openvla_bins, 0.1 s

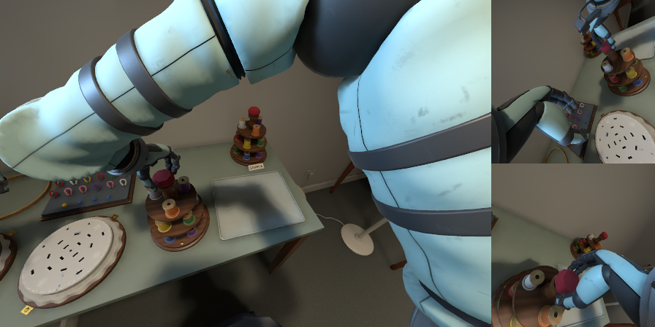R -184 31 367, -9 70 70, 35 -64 68, 43, tips 12 11 105, 21 66 106, 6 66 106. L -410 55 246, -8 70 71, -27 67 -69, 39, tips 12 -13 104, 20 -65 105, 5 -65 105. Base. Head -20 31. Camera 520, 9 -70 -71

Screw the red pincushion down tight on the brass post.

128 128 128 129 117 117 145 128 127 128 128 129 128 128 129 128 128 128 128 128 128 128 125 128 128 128 128 128 128 128 128 128 128 128 128 128 128
